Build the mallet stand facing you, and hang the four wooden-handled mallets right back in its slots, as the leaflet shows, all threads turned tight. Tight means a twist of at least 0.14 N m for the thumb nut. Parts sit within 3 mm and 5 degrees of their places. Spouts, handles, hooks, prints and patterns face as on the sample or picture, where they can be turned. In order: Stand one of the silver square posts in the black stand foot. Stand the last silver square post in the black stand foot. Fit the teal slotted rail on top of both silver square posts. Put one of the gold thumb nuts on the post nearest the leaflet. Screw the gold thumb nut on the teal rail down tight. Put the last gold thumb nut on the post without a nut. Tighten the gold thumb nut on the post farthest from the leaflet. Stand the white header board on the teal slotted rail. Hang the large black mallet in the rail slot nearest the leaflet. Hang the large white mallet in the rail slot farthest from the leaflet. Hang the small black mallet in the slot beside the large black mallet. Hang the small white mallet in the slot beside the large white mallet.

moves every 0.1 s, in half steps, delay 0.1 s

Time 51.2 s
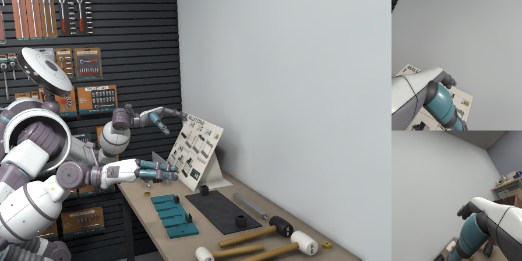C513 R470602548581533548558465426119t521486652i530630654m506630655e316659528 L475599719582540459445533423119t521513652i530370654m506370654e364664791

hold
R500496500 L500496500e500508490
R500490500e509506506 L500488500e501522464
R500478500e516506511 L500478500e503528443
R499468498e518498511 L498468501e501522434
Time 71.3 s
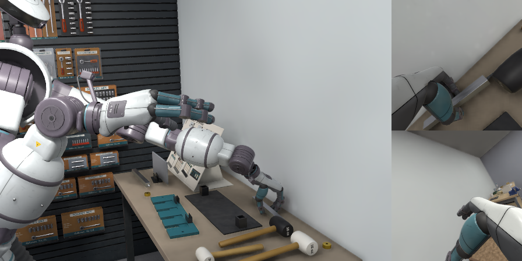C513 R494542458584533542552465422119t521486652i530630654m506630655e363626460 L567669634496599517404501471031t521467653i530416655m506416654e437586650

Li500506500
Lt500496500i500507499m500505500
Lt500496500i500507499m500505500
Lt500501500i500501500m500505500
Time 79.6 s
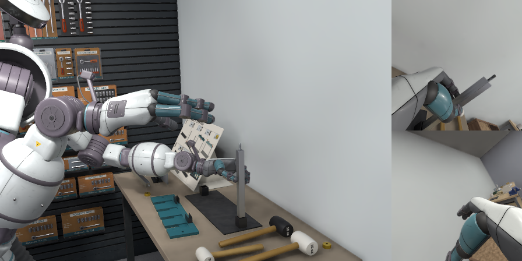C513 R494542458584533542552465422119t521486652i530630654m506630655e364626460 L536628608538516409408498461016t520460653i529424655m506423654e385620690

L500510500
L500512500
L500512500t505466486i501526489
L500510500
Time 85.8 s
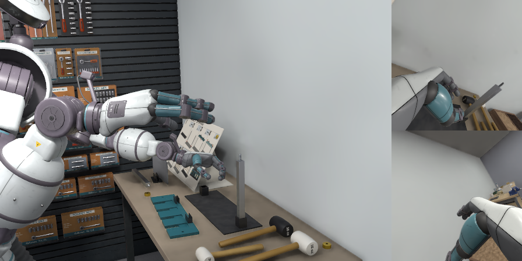C513 R494542458584533542552465422119t521486652i530630654m506630655e364626460 L511635646535539415408498461033t521469653i530415655m506414654e360600724

L421492581524502509500
L421490581524502509500
L418492581526502511500e430424554
L417492579527502513500
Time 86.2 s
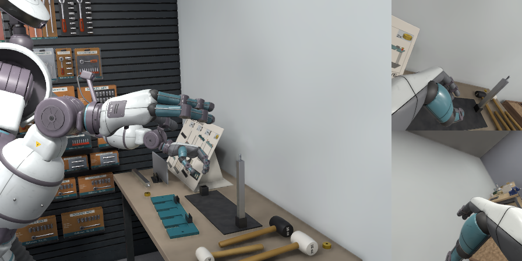C513 R494542458584533542552465422119t521486652i530630654m506630655e363626460 L495634663532555423408498461034t521469653i530415655m506414654e345588735

L416492577527502513500
L414494576527502513500
L414496576528502511500
L416496575531502512500
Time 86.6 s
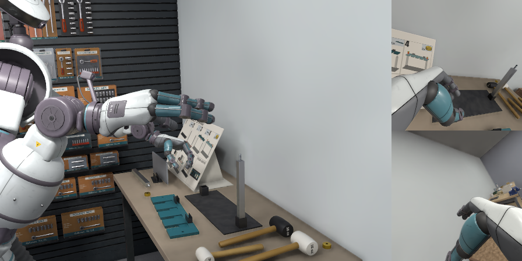C513 R494542458584533542552465422119t521486652i530630654m506630655e363626460 L478633679526571435408498461034t521469653i530415655m506414654e330574742

L416498575532502513500
L416500575534502515500
L416502575534502515500
L419506575534500515500
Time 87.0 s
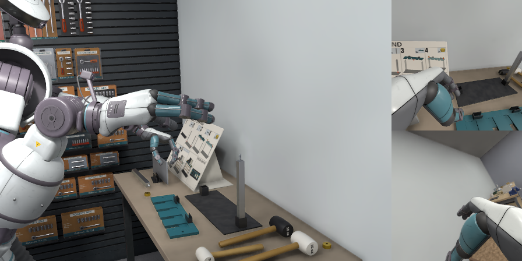C513 R494542458584533542552465422119t521486652i530630654m506630655e363626460 L460634695519586452408499461034t521469653i530415655m506414654e317560746

L422510576535500517500
L427514576536500515500
L431516578537500517500
L437520579537500517500
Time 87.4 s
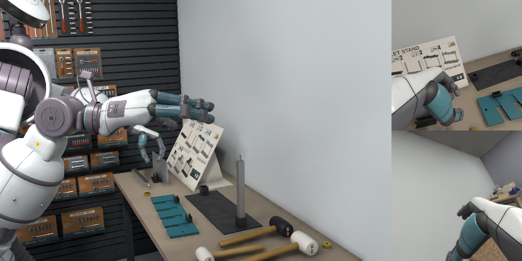C513 R494542458584533542552465422119t521486652i530630654m506630655e363626460 L444636711510596475408499460034t521469653i530415655m506414654e307550746

L441522581537500517500
L447528584539500516500
L454530586539500516500
L463536587539498516500
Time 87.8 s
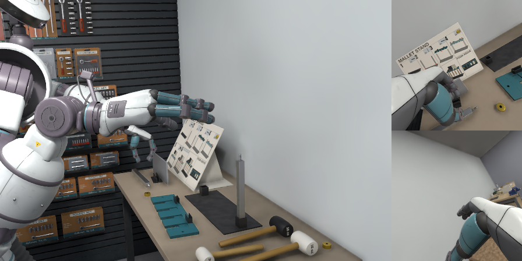C513 R494542458584533542552465422119t521486652i530630654m506630655e363626460 L432641729499600500408499460034t521469653i530415655m506414654e303546746

L468538588536498515500e506506501
L475542583535498514500e511512502
L480540577532500513500
L484544556523500511500
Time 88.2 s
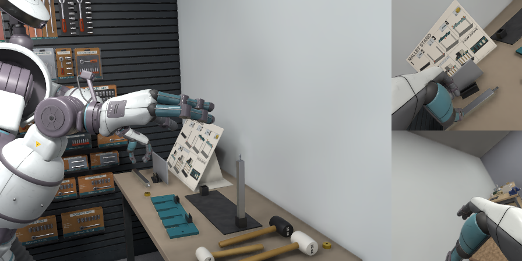C513 R494542458584533542552465422119t521486652i530630654m506630655e364626460 L425648747489596524409500459034t521469653i530415655m506414654e305547746

L491540539515500506500
L495536521510500503500
L498530507
L498522501
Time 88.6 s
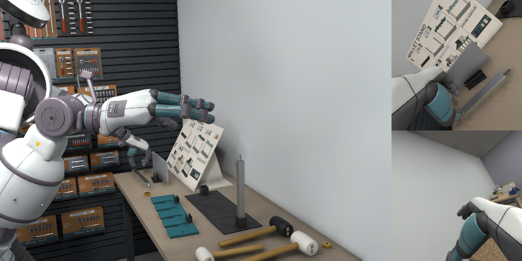C513 R494542458584533542552465422119t521486652i530630654m506630655e364626460 L423656755485593534409500459034t521469653i530415655m506414654e307552746

L500514500
hold
hold
hold
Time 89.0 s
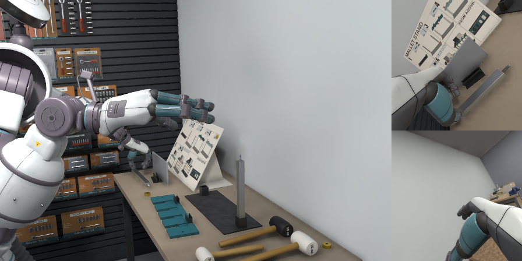C513 R494542458584533542552465422119t521486652i530630654m506630655e364626460 L423658755485593534409500459034t521469653i530415655m506414654e307553746

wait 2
L500508500
L500518500
L498532501
L500540503497498500500
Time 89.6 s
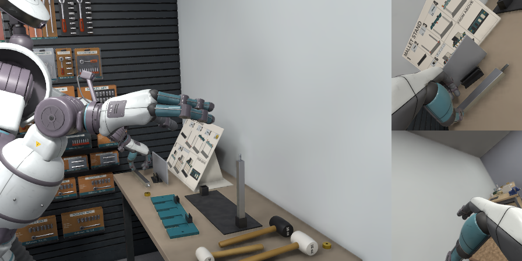C513 R494542458584533542552465422119t521486652i530630654m506630655e364626460 L423662755485593534409500459034t521469653i530415655m506414654e308554746

L501542502
L503534500
L500522500
L499512498
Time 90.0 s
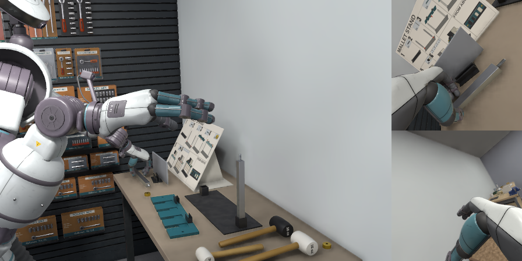C513 R494542458584533542552465422119t521486652i530630654m506630655e363626460 L423668756485593532409500458034t521469653i530415655m506414654e309558745

hold
L500502500
hold
Lt500498500i500504500m500503500
Lt500497500i500505500m500505500
Lt500497501i500505500
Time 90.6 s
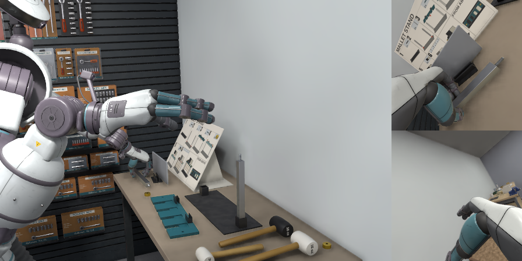C513 R494542458584533542552465422119t521486652i530630654m506630655e364626460 L423669756485593533409500458031t521468653i530417655m506416654e310559745

Lt500497501i500505500m500505500
Lt500497500i500505500m500505500
Lt500495500i500505500m500505500
Lt500495500i500506500m500505500
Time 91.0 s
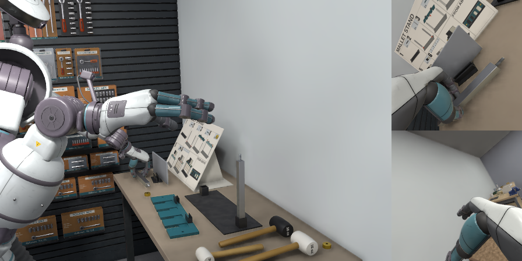C513 R494542458584533542552465422119t521486652i530630654m506630655e364626460 L423669756485593533409500458021t521464653i530423655m506422654e310559745

Lt500500499i499500500m500505500
Lt501492498i499505498m500502499
Lt502477493i499514495m500505497
Lt504464487i500522491m500509495
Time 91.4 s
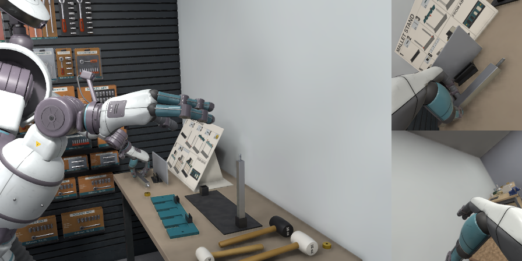C513 R494542458584533542552465422119t521486652i530630654m506630655e364626460 L423669756485593533409500458019t521464653i530425655m506425655e309559745

Lt504462485i500524490m500511495
Li499525490m501513495
hold
hold
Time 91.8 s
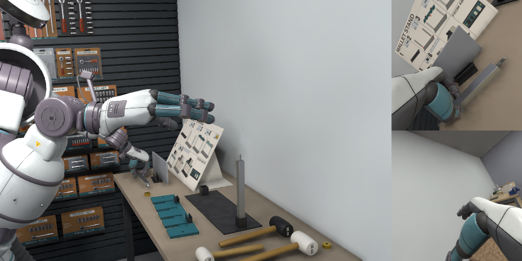C513 R494542458584533542552465422119t521486652i530630654m506630655e364626460 L423669756485593533409500458016t521461653i530425655m506425654e310559745

Lm500513494
hold
hold
L500496500
L500486500
